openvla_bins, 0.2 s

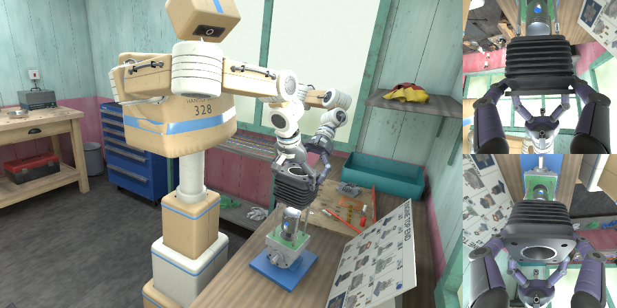R 183 76 786, 23 73 64, -76 -28 58, 97, tips 0 -58 146, 0 56 147. L 222 63 829, -54 77 -33, 76 27 -59, 97, tips 0 57 147, 0 -57 147. Base. Camera 1519, 6 -93 -36

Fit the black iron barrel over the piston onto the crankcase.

128 132 130 128 128 128 168 128 128 128 128 128 128 128 132 130 128 128 128 166 128 128 128 128 128 128 128 128 128
